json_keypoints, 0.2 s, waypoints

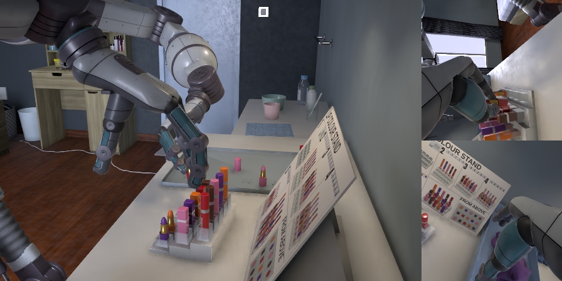R 581 -280 252, 0 0 -100, 100 0 0, 119, tips 21 -14 152, 30 130 154, 6 130 155. L 533 84 118, 47 -60 -65, 77 64 -4, 2, tips 21 -41 153, 24 -71 155, 9 -56 79. Base. Camera 793 -796 462, -22 93 -30, 97 23 0
{"right": {"points": [581.3, -279.5, 372.4, 511.8, -279.9, 252.4, 650.8, -280.0, 252.4], "thumb": [21.3, -13.6, 151.9], "index": [29.9, 129.6, 153.6], "middle": [5.7, 130.3, 154.5]}, "left": {"points": [476.9, 156.3, 196.0, 541.4, 91.4, 117.5, 524.7, 77.5, 118.4], "thumb": [21.1, -41.2, 153.1], "index": [24.2, -70.7, 155.0], "middle": [9.0, -56.0, 79.1]}, "base": [0.0, 0.0, 0.000]}

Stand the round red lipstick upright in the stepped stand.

{"right": {"points": [581.4, -280.0, 372.5, 512.0, -280.1, 252.5, 651.0, -280.1, 252.5], "thumb": [21.2, -13.5, 151.9], "index": [30.0, 129.5, 153.6]}, "left": {"points": [465.0, 98.0, 186.6, 534.7, 31.5, 114.3, 519.7, 17.6, 115.5], "thumb": [22.9, -49.7, 150.1], "index": [25.5, -61.7, 152.2], "middle": [8.9, -56.0, 78.9]}, "base": [0.0, -0.1, 0.000]}
